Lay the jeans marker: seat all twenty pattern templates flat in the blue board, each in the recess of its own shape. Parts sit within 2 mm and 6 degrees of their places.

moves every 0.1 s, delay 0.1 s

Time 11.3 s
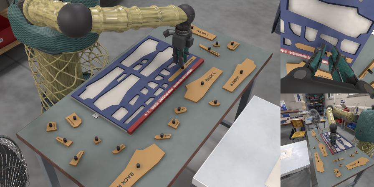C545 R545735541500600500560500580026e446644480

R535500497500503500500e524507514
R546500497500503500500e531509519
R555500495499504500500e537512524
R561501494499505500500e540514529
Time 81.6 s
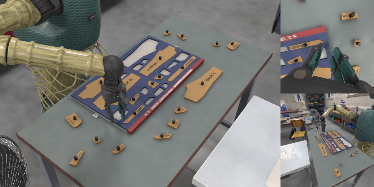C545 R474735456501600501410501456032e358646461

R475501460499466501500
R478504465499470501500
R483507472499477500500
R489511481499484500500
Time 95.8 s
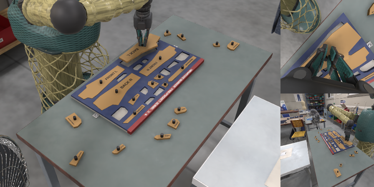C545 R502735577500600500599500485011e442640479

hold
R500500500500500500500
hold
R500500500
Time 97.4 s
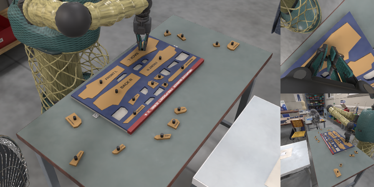C545 R502741577500600500599500488011e445643480

hold
hold
R500500500
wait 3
R500500500500500500510
R500500500500500500509
hold
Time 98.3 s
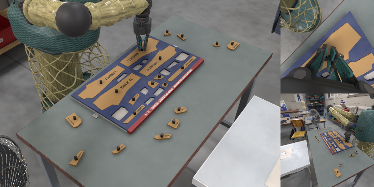C545 R502742577500600500599500488012e445643480

hold
R500499501
R500495500
R500490500
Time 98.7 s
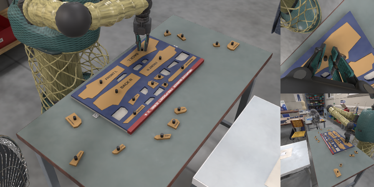C545 R502742577500600500599500488020e445643480

R499484500
R501482503500500500512e496493501
R507488508
R513496516
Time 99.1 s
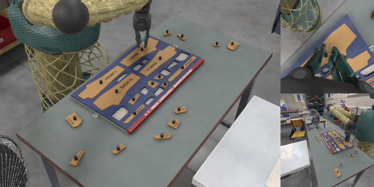C545 R502735578500600500599500488021e443640480

R521500525e529498521
R527500534e537500527
R533500541e543500535
R537500546e544501540
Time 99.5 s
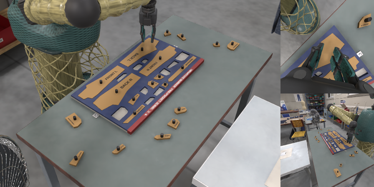C545 R510734588500600500599500488032e454639489

R538500548e543503543
R536501546e539504541
R532503540e533505537
R526506532e526507530
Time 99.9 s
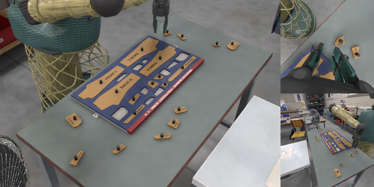C545 R526734608499600500599501488032e473640507

R519511522e519509521
R512512514e512508513
hold
R501501501
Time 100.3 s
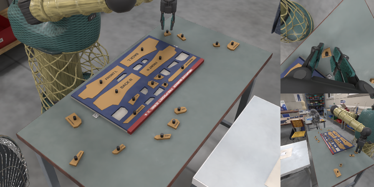C545 R535739618500600500599500488032e482643518

hold
hold
R500505500
R499509500
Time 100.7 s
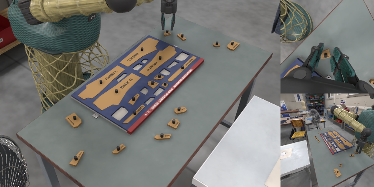C545 R536739619500600500599500488032e482643518

R500510500
R500509500
R500506500
R500503500
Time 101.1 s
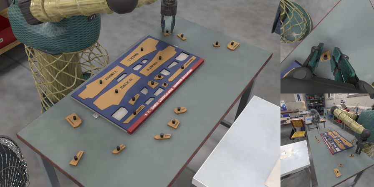C545 R536743619500600500599500488032e483645518

R500501500
R500501500500500500468
hold
hold
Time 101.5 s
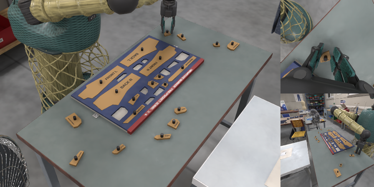C545 R536744619500600500599500488031e484645518

hold
hold
hold
R500496500e500501498
R500491500e499500498
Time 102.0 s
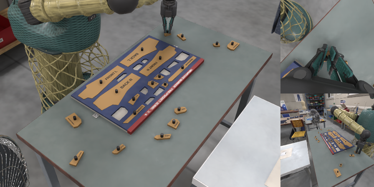C545 R536744618500600500599500488011e484645518

R499484500
R499480499500501500500
R498479493500505500500
R496483484500510500500e486489488
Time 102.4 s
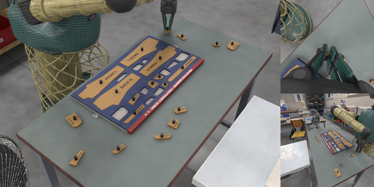C545 R535738618500600500599500487011e482642517

R493488471500518500500e480490479
R490492460500525501500e473487473
R488495449500532501500e466486467
R485499443500536500500e461487464
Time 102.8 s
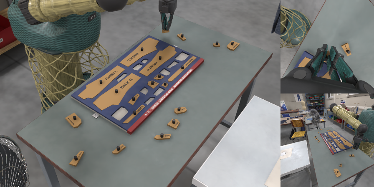C545 R533732606500600500592500462011e473637509

R485499439500538500500e457487465
R485499439500539500500e456488468
R485499439499539501500e455489470
R485500439499539501500e456491473
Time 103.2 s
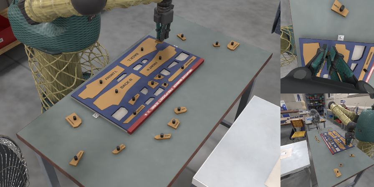C545 R526732580501600501557500418011e454631493

R485500439499539501500e455492475
R485499439499539500500e455493477
R485499439499539500500e455495479
R485500438499539500500e456496481
